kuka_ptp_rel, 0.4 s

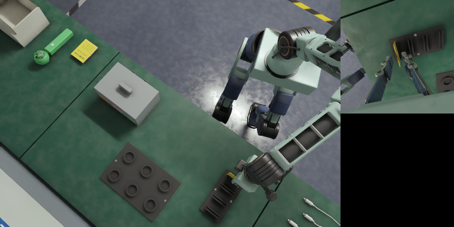R joints -34 44 -61 88 -141 -72 -105, 560 -50 97, -1 -1 -100, 95 -30 -1, 28. Torso joints 238. Base. Camera 724 -253 1083, -30 -11 -95, -34 94 0

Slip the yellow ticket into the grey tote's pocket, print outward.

PTP_REL {A1 0.77, A2 1.18, A3 1.68, A4 1.93, A5 1.68, A6 2.89, A7 -1.30}
GRIP(11.7)
